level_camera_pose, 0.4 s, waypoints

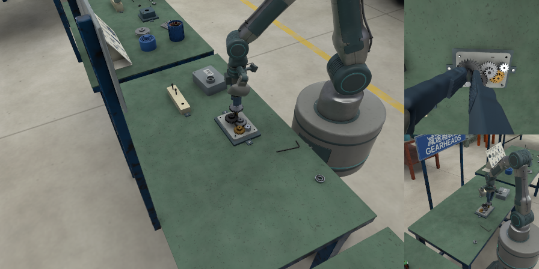R 86 789 942, 1 100 0, 17 0 -99, 11. Base. Camera 1717, -5 72 70, 100 6 0
R521697486501600500517500401011 B500500500

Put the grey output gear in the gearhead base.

R521700485501600500517500401006
